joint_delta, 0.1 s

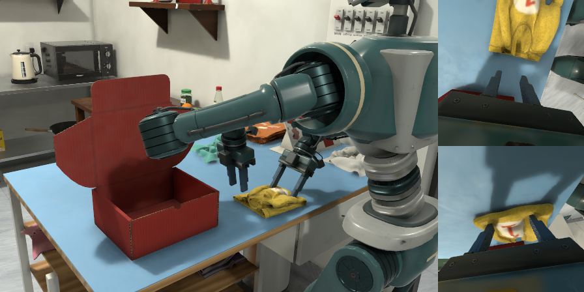R joints 39 41 -77 116 -120 53 -23, 321 -22 25, 1 58 -82, -100 1 -1, 75. L joints 61 54 -83 126 70 -78 -22, 335 159 89, 0 -16 -99, -100 5 0, 40. Torso joints 440. Base. Camera -428 869 570, 72 -60 -33, -63 -78 3

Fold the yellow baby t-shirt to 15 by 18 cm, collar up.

R501500501502500502502500 L502501501502501499501500 B500500500
